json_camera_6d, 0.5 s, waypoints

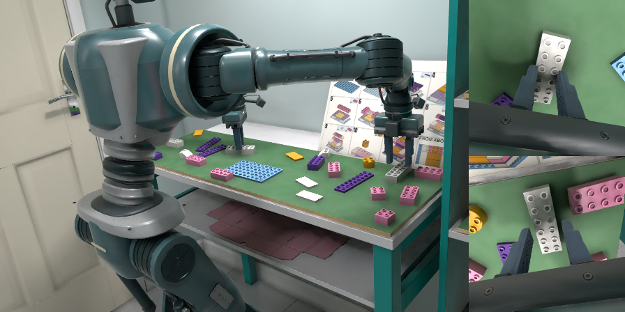R 428 10 1184, 13 93 33, 75 12 -65, 39. L 18 -39 1504, 12 93 35, -22 37 -90, 24. Base. Camera 531, -12 -93 -35
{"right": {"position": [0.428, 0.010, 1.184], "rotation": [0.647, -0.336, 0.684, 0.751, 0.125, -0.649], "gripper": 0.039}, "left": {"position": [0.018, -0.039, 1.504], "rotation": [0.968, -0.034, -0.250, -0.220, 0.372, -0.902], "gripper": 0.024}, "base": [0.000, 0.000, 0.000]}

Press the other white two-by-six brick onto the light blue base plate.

{"right": {"position": [0.428, 0.010, 1.184], "rotation": [0.647, -0.336, 0.684, 0.751, 0.125, -0.649], "gripper": 0.039}, "left": {"position": [0.014, -0.056, 1.477], "rotation": [0.870, 0.076, -0.488, -0.479, 0.367, -0.797], "gripper": 0.000}, "base": [0.000, 0.000, 0.000]}
